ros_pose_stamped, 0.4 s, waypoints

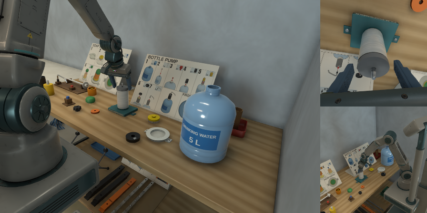R 541 148 134, 34 10 -94, -29 96 -1, 74. Base. Camera -71 -474 429, 76 49 -42, 56 -83 5
pose: {position: {x: 0.5407, y: 0.1478, z: 0.1342}, orientation: {x: -0.147, y: 0.973, z: 0.024, w: 0.176}}
gripper: {position: 0.0736}
base: {forward: 0.0000, left: 0.0000, turn_left: 0.000}

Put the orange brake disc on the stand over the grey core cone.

pose: {position: {x: 0.5342, y: 0.1465, z: 0.1510}, orientation: {x: -0.147, y: 0.973, z: 0.024, w: 0.176}}
